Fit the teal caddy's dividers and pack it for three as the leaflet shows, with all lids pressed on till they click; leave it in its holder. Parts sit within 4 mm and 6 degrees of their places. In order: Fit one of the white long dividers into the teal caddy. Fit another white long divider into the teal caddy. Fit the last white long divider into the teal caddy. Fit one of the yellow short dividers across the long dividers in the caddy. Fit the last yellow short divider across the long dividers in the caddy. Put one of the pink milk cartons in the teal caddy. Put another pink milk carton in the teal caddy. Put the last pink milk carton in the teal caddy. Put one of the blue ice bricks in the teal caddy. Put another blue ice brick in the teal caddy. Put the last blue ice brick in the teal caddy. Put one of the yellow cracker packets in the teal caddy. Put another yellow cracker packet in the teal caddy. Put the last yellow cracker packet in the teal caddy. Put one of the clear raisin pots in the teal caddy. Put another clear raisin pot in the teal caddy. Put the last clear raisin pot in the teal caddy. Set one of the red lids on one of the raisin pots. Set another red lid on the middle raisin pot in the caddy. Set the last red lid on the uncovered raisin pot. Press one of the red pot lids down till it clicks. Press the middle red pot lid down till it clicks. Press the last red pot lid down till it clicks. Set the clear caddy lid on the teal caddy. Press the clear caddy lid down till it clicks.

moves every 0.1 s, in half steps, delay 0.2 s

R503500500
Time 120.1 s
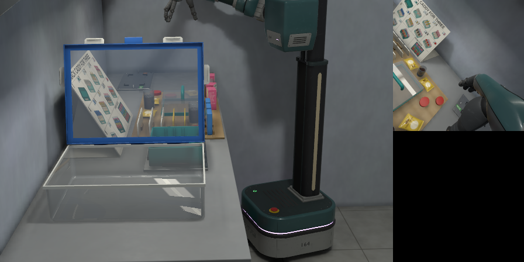C520 R483580824501600499405500468096t515488623i521606624m504606625r487607622l472604602e500556912

hold
Ri501500500r500489501l500498501
R504498498i502500500m501500500r500458494l502476507
Rm502500500r502436467l506446496
Rm502500500r503448447l507438468
Ri501500500r502476456l504462454
Rl502488462
Rl500500484
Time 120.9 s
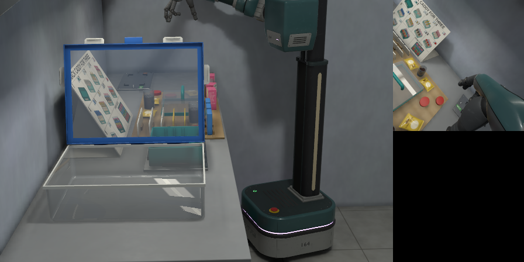C520 R483579824501600499405500468096t515488623i523606624m506606625r489543592l477551598e500556911

Ri500498501r500501495l501500494
R516500499t500506501i500491501m500494500
R536500499t500511501i500486501m500488500
R560498500t500511501i500488500m500488500
R582498501t500513500i500490499m500488500e505482496
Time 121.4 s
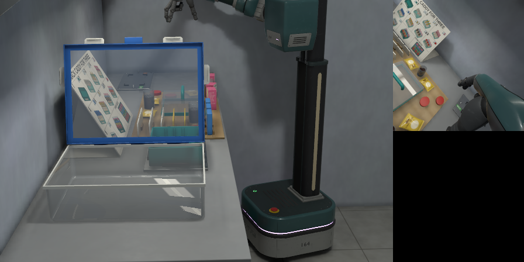C520 R484580824501600499405500468096t515489623i524602625m506605625r490540567l479539560e500556911

R596500502t500513500i500489500m500488500e516458499
R600498502t500513500i500488500m500488500e521446495
R602498503t500513500i500487500m500488500e526440492
R602500503t500511500i500488500m500488500e524446485
R599500501t500510500i500489500m500488500e522450477
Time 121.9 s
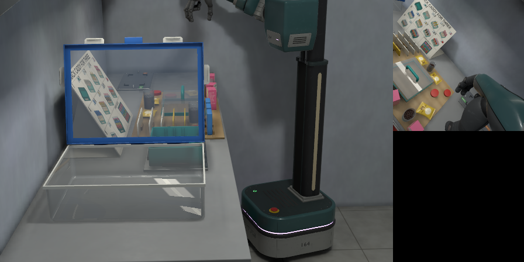C520 R505579825500600499405500468060t515509624i524582625m506585625r490540566l479539559e503547910

R594500500t500509500i500495500m500489500e531442478
R579500501t500508500i500496500m500495500e532448481
R557498500t500503500m500497500
R533498499t500499500i500499500
Rt501506498i500496499m500495498r500500499
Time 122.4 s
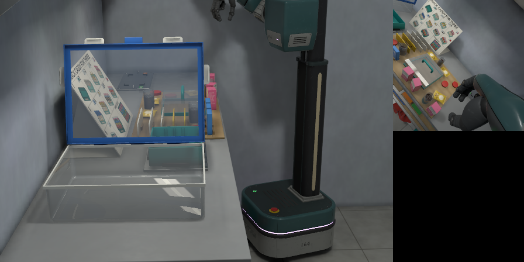C520 R531579826500600499405500468028t515525624i524568625m506568625r490540566l479539559e512531904

Rt500502500i500499500m500499500r500499500
Rt500505499i500498499m500498499r500500499
Rt500509498i499496499m500496499r500500497l500501498
Rt500499500i500502500m500501500r500501500l500500501
R504500498t500496501r500500501l500500501
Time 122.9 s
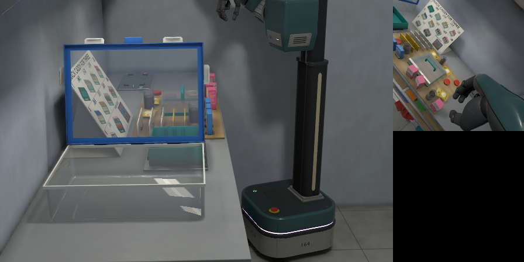C520 R533579826501600499405500468022t515528624i524565625m506566625r490540566l479539559e512530903

R505500496
hold
hold
hold
hold
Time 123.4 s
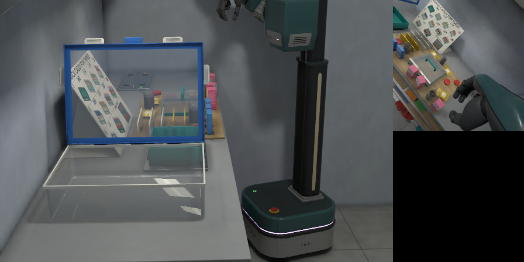C520 R533579825501600499405501468025t515527624i523567625m506566625r490540566l479539560e512530903

B501503500
B502509500
B503516499
R505500494 B503523499
B505528499
B506534500
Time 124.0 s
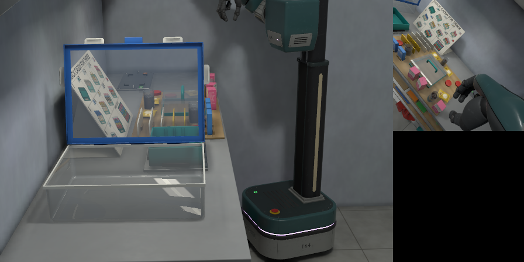C520 R534579821501600499405501468025t515527624i523567625m506566625r490540566l479539560e512530899

B507539499
B507544499
B509549499
B509554499
B510558498
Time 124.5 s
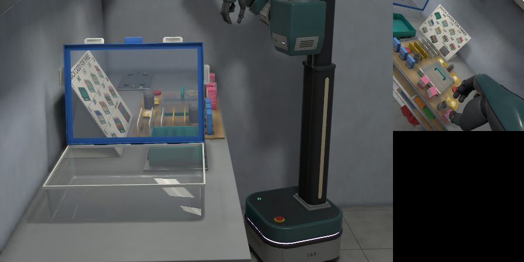C520 R538579798501600499405501469025t515527624i523567625m506566625r490540566l479539560e516530876

B511561498
B512564498
B512567498
B512569498
B512571498
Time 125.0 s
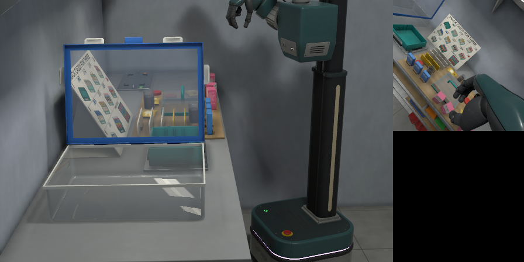C520 R541579769501600499405501469025t515527624i523567625m506566625r490540566l479539560e520530850

B512572498
B512573498
B513573498
B513572498
B513571498
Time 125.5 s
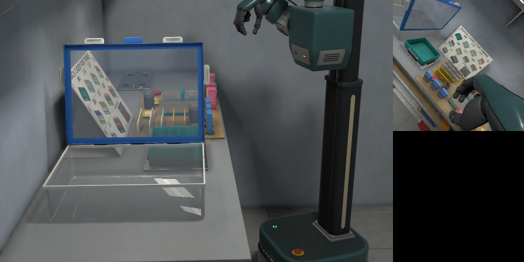C520 R547579732501600499405501470025t515527624i523567625m506566625r490540566l479539560e526530813

B512570498
B512568498
B511565498
B511561499
B510558499
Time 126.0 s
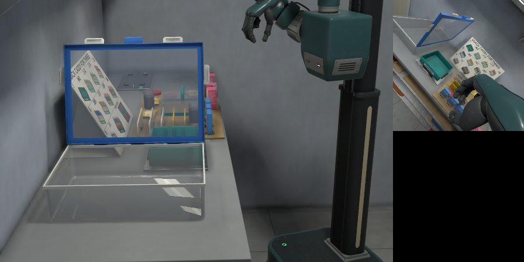C520 R552579695501600499404501471025t515527624i523567625m506566625r490540566l479539560e532530776

B510554499
B509550498
B508544499
B506539499
B505534499
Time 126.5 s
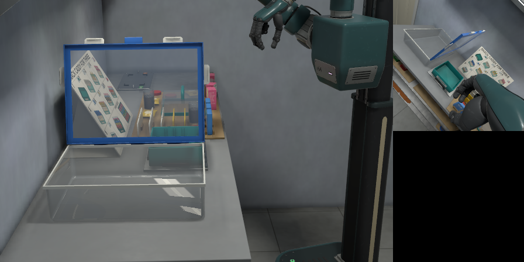C520 R555579663501600499404501471025t515527624i523567625m506566625r490540566l479539560e536530742

B505529499
B504523499
B503516499
B502510500
hold
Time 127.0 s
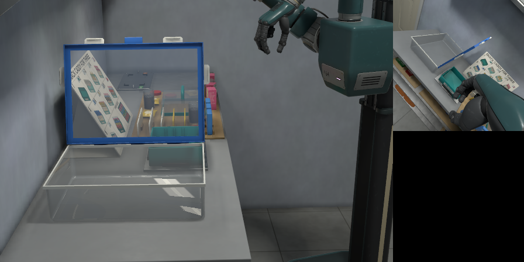C520 R557579650501600499404501471025t515527624i523567625m506566625r490540566l479539560e538530729

hold
hold
hold
hold
hold
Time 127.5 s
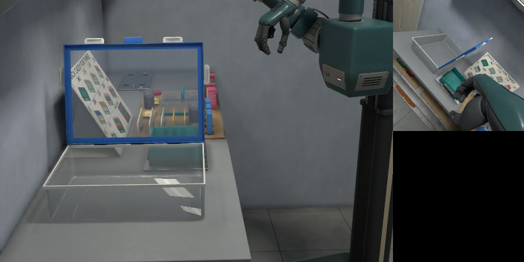C520 R557579649501600499404500471025t515527624i523567625m506566625r490540566l479539560e538530727

R504494498
R503482500e500484503
R503466500e500468503
R503454500e500458503
R504452498e500458503
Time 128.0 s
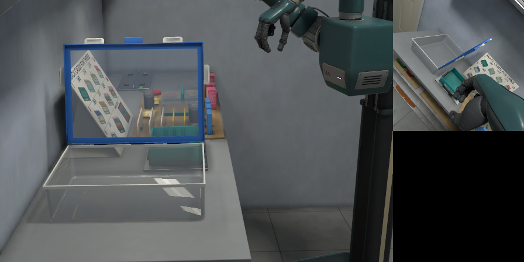C520 R557577649501600499404501471025t515527624i523567625m506566625r490540566l479539560e539529727

R502456497e499460502
R501470498e496466499
hold
hold
hold
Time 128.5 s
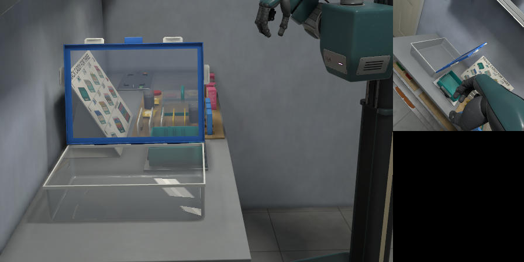C520 R557566649501600499404500471025t515527624i523567625m506566625r490540566l479539560e538517727

R504498498
hold
hold
R506502499500500497500
R510506497499502492500
R515512496496504485500e498506506
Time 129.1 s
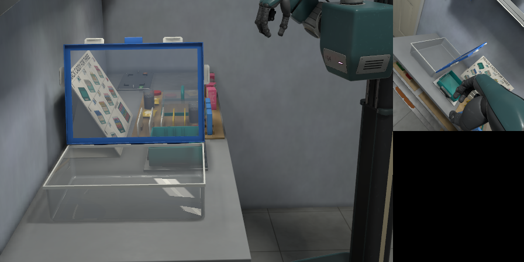C520 R557567649501600499404501471025t515527624i523567625m506566625r490540566l479539560e538517727

R524516495495506476500e498506509
R532520497494510468500e494512511
R539522494493514460500e492516511
R546520492492518454500e490520513
R553516489491522446500e489522514
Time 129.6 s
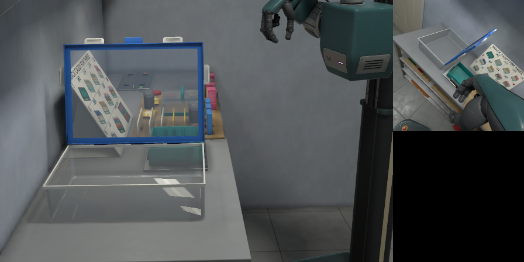C520 R563571648521598494405519477025t515527624i523567625m506566625r490540566l479539560e537519728

R560510487491526438500e488524519
R563500482491532431500e487528520
R564488478492538424500e488532523
R560474472492544417500e488534526
R551458465497552410500e487536528
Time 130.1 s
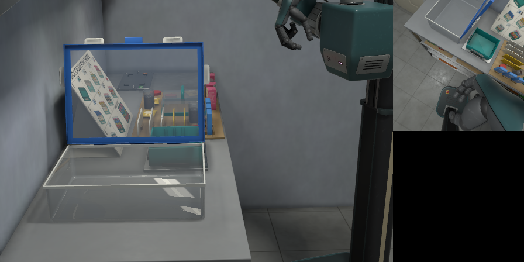C520 R580572644565572476425566494025t515527624i523567625m506566625r490540566l479539560e535524732

R537444457500558406500e488538526
R516432452504562401500e489540529
R491424448507564396500e491542533
R463422445511568391500e493542532
R433428446517570386500e493546532
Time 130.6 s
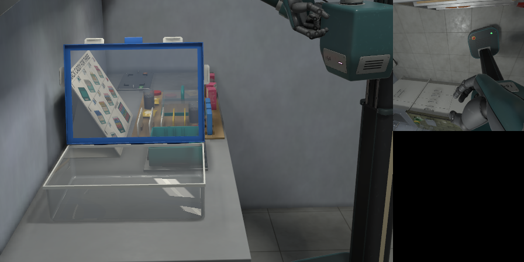C520 R588553630572499431514598513025t515527624i524567625m506566625r490540566l479539560e532535739

R404440448523572382500e495546534
R375458454525572379500e498546533
R355484464528570379500e501544533
R342514478529568377500e502546531
R339544492530568375500e503546532
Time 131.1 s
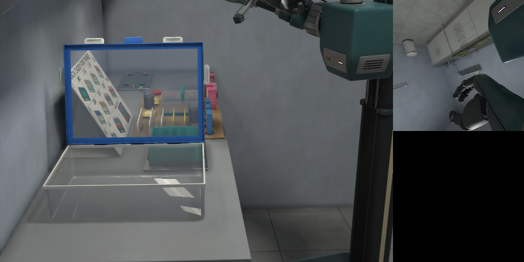C520 R557539617495478403594531488025t515527624i524567625m506566625r490540566l479539560e531545747

R341572509530566375500e505546534
R345596527530566375500
R340616548527570376500
R322630572522578377500e512546534
R299630603517588386500e512554531
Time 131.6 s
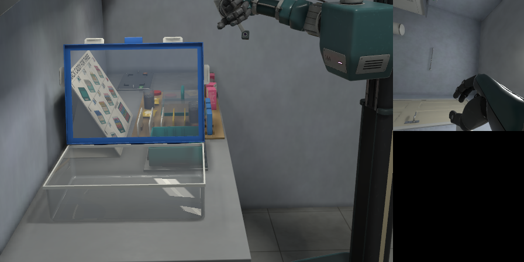C520 R516558621449535421561450439025t515527624i524567625m506566625r490540566l479539560e532553754

R288622631512592404500t497494501e515550534
R305610649506586422500t494493501e516544529
R340600655502578434500t493494501e517536528
R380594655501572441500t497497501e513530522
R411584650501568448500e514528518
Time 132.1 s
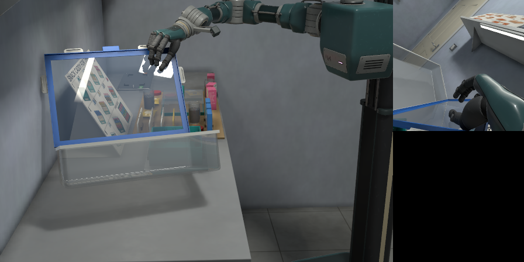C520 R464595659466587465444451433024t516528624i524567625m506566625r490540566l479539560e536566763

R433586644500562453500e514526518
R450574635500554460500t491495500e512524514
R464570625500548463500t489496500
R482552598498540469500t498500500
R492540574499532477500
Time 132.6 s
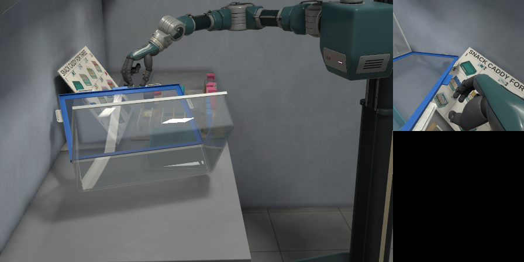C520 R449615693489596475406482472026t514526625i524567625m506566625r490540566l479539560e539572766

R498528556500524483500t502502500
R500518540500518487500
R501510523500510493500
hold
R503500500
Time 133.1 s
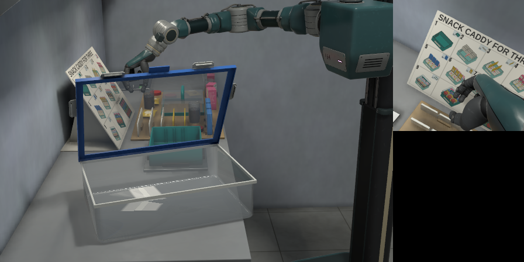C520 R447624711501597474400500497025t515527625i524567625m506566625r490540566l479539560e541574769

hold
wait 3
R503496500
hold
hold
hold
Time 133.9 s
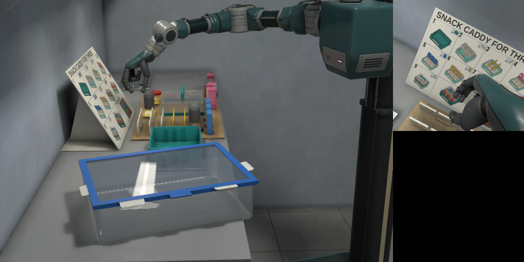C520 R447624711501597474400500497025t515527625i524567625m506566625r490540566l479539560e541574769

R504518501500502500500
R506540505
R507564510497502500500
R506572512497502500500
R508560509
R508536503
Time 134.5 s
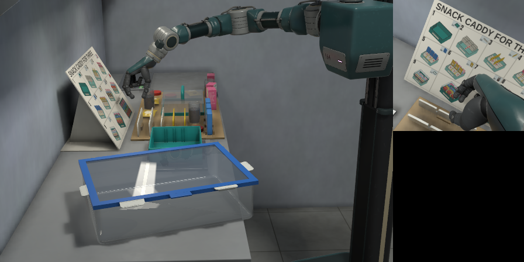C520 R447632712501596474400500498025t515527625i524567625m506566625r490540566l479539560e542576769

R504518501500502500500
R502510501
R503502500
hold
hold
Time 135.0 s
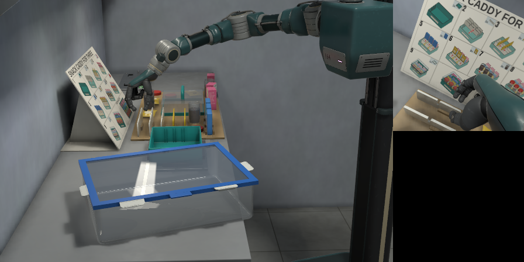C520 R448642714501596473400501499025t515527625i524567625m506566625r490540566l479539560e542580769

hold
R503510500t500506500i500496501m500496501
R502522501502498501500
R503526500i500495500m500495500
R503522500t500505500i500493500m500494500
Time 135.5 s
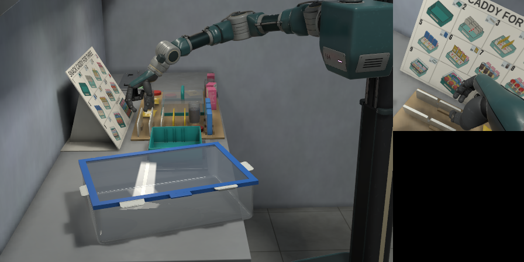C520 R448644714501596474400500499019t515531625i524565626m506564626r490540566l479539560e542581769

R503516500t500505500i500493500m500494500
R503510500t500505500i500494500m500495500
Rt500505500i500493500m500494500
Rt500505500i500493500m500494500
Rt500505499
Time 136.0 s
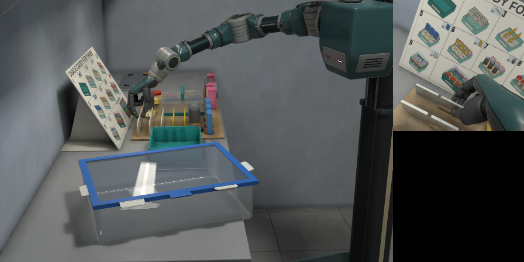C520 R448649714501596474400500498005t515537625i524556626m506557626r490540566l479539560e542582768

Rt500505498i499497498m500499498r500500499
R502500497t501510496i499497497m500498497r500500497l501500498
Ri499497498
Rt501510497i499495498m500495498r500500497l501500497
Rt501508498i499494499r500500497l501500497
